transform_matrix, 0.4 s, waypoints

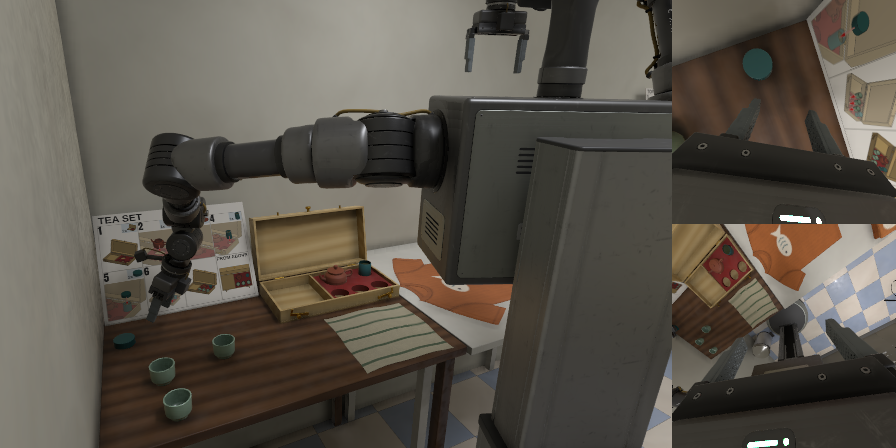R 452 -65 673, 0 0 -100, 0 -100 0, 110. L 391 755 72, 7 40 -91, 98 -18 0, 63. Base. Camera -597 385 619, 95 -7 -31, -7 -100 2
right matrix: 1.000 0.000 0.000 0.452 0.000 -1.000 0.000 -0.065 0.000 0.000 -1.000 0.673; gripper: 0.110
left matrix: 0.165 0.984 0.069 0.391 0.897 -0.179 0.404 0.755 0.410 -0.004 -0.912 0.072; gripper: 0.063
base: 0.000 0.000 0.000

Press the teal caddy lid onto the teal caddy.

left matrix: -0.044 0.999 -0.022 0.350 0.904 0.049 0.424 0.830 0.424 -0.001 -0.906 0.055
